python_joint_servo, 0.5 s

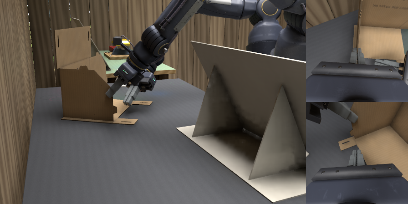R joints -2 83 24 70 31 3 87, 620 148 46, 39 67 -63, 85 -52 -2, 3. L joints 13 54 4 87 35 -3 112, 666 230 98, 64 -15 -75, -23 -97 -1, 2. Torso joints 569. Base. Camera 522 1199 351, 1 -96 -28, -100 -1 0
right.servo_j([-0.036, 1.450, 0.414, 1.216, 0.536, 0.047, 1.513])
right.gripper.move(0.003)
left.servo_j([0.219, 0.949, 0.061, 1.526, 0.614, -0.061, 1.947])
left.gripper.move(0.002)
torso.move(0.569)
base.move(0.000, 0.000, 0.000)

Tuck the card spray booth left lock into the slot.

right.servo_j([0.071, 1.608, 0.627, 1.200, 0.369, 0.182, 1.265])
right.gripper.move(0.000)
left.servo_j([0.200, 0.966, 0.029, 1.511, 0.622, -0.024, 1.948])
left.gripper.move(0.000)
